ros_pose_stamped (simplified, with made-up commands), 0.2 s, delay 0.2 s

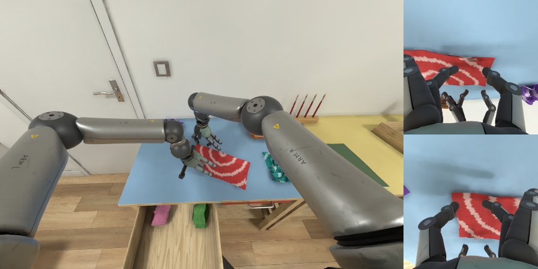R 680 -23 826, 7 -3 -100, -34 -94 0, 44, tips 0 -32 145, 23 99 132, 0 30 147, -23 102 130. L 538 23 825, 34 -19 -92, 46 89 -1, 45, tips 0 32 145, 23 -101 130, 0 -31 147, -23 -103 129. Base. Camera 138 -1 1408, 72 -2 -69, -3 -100 0
right_pose: {position: {x: 0.6796, y: -0.0232, z: 0.8256}, orientation: {x: 0.985, y: -0.170, z: 0.038, w: 0.009}}
right_gripper: {position: 0.0443}
right_thumb: {thumb_x: 0.0000, thumb_y: -0.0322, thumb_z: 0.1448}
right_index: {index_x: 0.0230, index_y: 0.0989, index_z: 0.1324}
right_middle: {middle_x: 0.0000, middle_y: 0.0297, middle_z: 0.1468}
right_ring: {ring_x: -0.0230, ring_y: 0.1019, ring_z: 0.1299}
left_pose: {position: {x: 0.5384, y: 0.0227, z: 0.8251}, orientation: {x: 0.233, y: 0.952, z: -0.050, w: 0.192}}
left_gripper: {position: 0.0455}
left_thumb: {thumb_x: 0.0000, thumb_y: 0.0318, thumb_z: 0.1451}
left_index: {index_x: 0.0230, index_y: -0.1013, index_z: 0.1304}
left_middle: {middle_x: 0.0000, middle_y: -0.0313, middle_z: 0.1466}
left_ring: {ring_x: -0.0230, ring_y: -0.1026, ring_z: 0.1290}
base: {forward: 0.0000, left: 0.0000, turn_left: 0.000}

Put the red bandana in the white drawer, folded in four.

right_pose: {position: {x: 0.6522, y: -0.0672, z: 0.8331}, orientation: {x: 0.980, y: -0.200, z: 0.015, w: 0.007}}
right_gripper: {position: 0.0444}
right_thumb: {thumb_x: 0.0000, thumb_y: -0.0326, thumb_z: 0.1448}
right_index: {index_x: 0.0230, index_y: 0.1032, index_z: 0.1282}
right_middle: {middle_x: 0.0000, middle_y: 0.0303, middle_z: 0.1468}
right_ring: {ring_x: -0.0230, ring_y: 0.1034, ring_z: 0.1292}
left_pose: {position: {x: 0.5244, y: -0.0207, z: 0.8345}, orientation: {x: 0.225, y: 0.962, z: -0.038, w: 0.147}}
left_gripper: {position: 0.0439}
left_index: {index_x: 0.0230, index_y: -0.1028, index_z: 0.1288}
left_middle: {middle_x: 0.0000, middle_y: -0.0303, middle_z: 0.1466}
left_ring: {ring_x: -0.0230, ring_y: -0.1029, ring_z: 0.1287}
base: {forward: 0.0000, left: 0.0001, turn_left: 0.000}
